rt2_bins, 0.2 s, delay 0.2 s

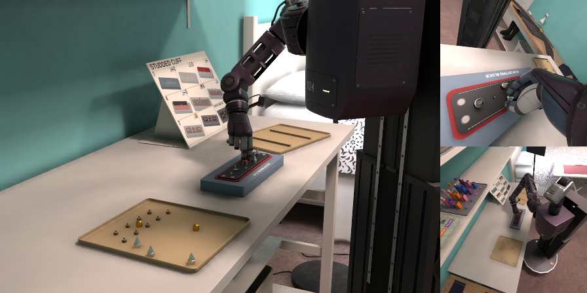R 110 -409 51, 0 0 -100, 19 98 0, 11, tips 12 27 104, 20 50 105, 5 52 105, -9 35 48, -18 34 43. Base. Camera 625 892 475, -31 -91 -27, -95 32 0

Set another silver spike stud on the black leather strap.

0 136 137 138 128 128 128 210 128 127 128 128 129 128 128 129 128 128 127 130 128 128 130 128 128 128
